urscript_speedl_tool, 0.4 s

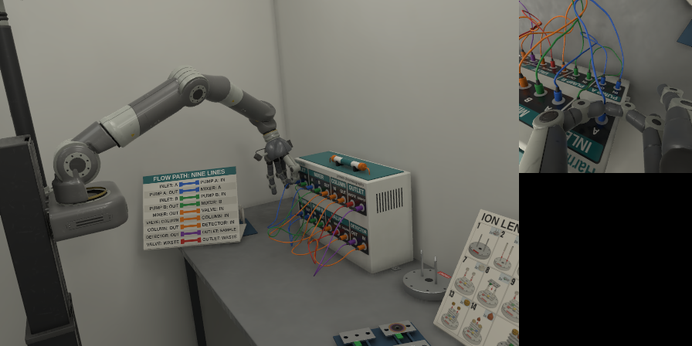R 68 484 1706, 30 93 -21, -47 34 81, 0, tips 0 -13 159, 30 95 176, 0 8 160, -30 94 176. Base. Camera 689, -3 25 97, 99 11 0

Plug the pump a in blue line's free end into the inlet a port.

speedl(in_tool([0.018, 0.004, -0.002, 0.00, 0.00, 0.00]), a=5)
rq_move(255)
set_thumb([0.000, 0.000, 0.000])
set_index([0.000, 0.000, 0.000])
set_middle([0.000, 0.000, 0.000])
set_ring([0.000, 0.000, 0.000])
set_base([0.000, 0.000, 0.000])
